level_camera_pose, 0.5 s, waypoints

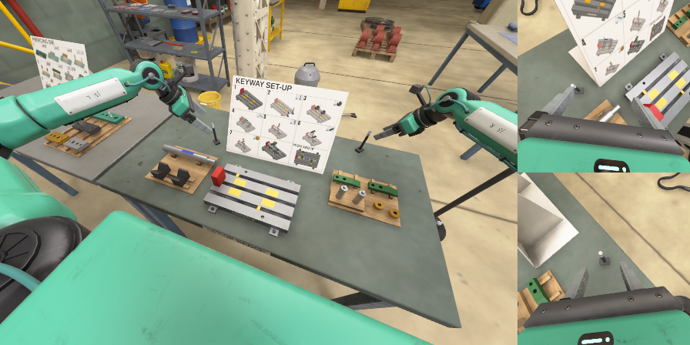R 476 441 552, -35 83 44, 78 0 63, 60. L -194 386 553, 52 83 19, 35 -1 -93, 110. Base. Camera 565, 0 78 63, 100 0 0
R619610388465583544578500563060 L451597388552583519535499407110 B500500500

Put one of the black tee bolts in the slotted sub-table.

R610629398463583542575499567035
